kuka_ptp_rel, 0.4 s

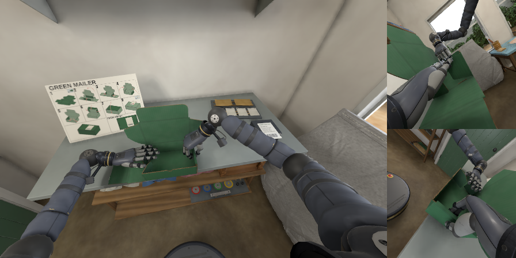R joints 49 31 -53 93 81 -78 -48, 493 -73 889, 2 -4 -100, -9 100 -4, 3, tips 17 36 123, 24 55 124, 6 53 122, -10 43 56, -22 42 51. L joints 26 31 -22 69 110 -83 -88, 497 157 842, -4 -60 -80, -3 80 -60, 31, tips 57 -103 75, 26 -144 97, 4 -153 102, -18 -145 98, -41 -125 82. Torso joints 712. Base. Camera 122 -15 1427, 70 -11 -70, -16 -99 0

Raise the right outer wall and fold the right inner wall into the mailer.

R: PTP_REL {A1 0.10, A2 -0.19, A3 -0.56, A4 -0.01, A5 -0.73, A6 -0.18, A7 0.35}
R: GRIP(0.4)
R: SET_thumb({thumb_x -0.9, thumb_y -8.7, thumb_z 6.1})
R: SET_index({index_x 0.5, index_y 5.6, index_z 2.0})
R: SET_middle({middle_x 1.2, middle_y 4.7, middle_z 3.5})
L: PTP_REL {A1 -0.15, A2 0.10, A3 0.05, A4 0.33, A5 0.03, A6 0.07, A7 0.11}
L: GRIP(30.1)
L: SET_thumb({thumb_x -1.6, thumb_y 0.1, thumb_z -0.2})
L: SET_little({little_x 0.9, little_y 2.2, little_z 1.6})
